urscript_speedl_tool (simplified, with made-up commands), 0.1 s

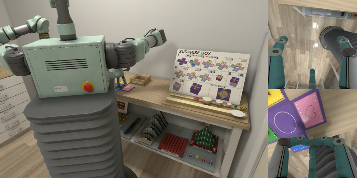R -127 486 1015, 0 100 0, 14 0 -99, 14, tips 0 -16 132, 12 7 132, -13 7 132. L -565 286 1044, 0 100 0, 100 0 9, 142, tips 0 82 147, 71 -41 147, -71 -41 147. Base. Camera 1342, -2 44 90, 100 4 0

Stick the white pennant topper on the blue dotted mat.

right: speedl(in_tool([-0.104, -0.066, 0.032, 0.02, 0.03, -0.69]), a=5)
right: rq_move(255)
right: set_thumb([0.000, 0.000, 0.000])
right: set_index([0.000, 0.000, 0.000])
right: set_middle([0.000, 0.000, 0.000])
left: speedl(in_tool([0.000, 0.000, 0.000, 0.00, 0.00, 0.00]), a=5)
left: rq_move(0)
left: set_thumb([0.000, 0.000, 0.000])
left: set_index([0.000, 0.000, 0.000])
left: set_middle([0.000, 0.000, 0.000])
set_base([0.000, 0.000, 0.00])
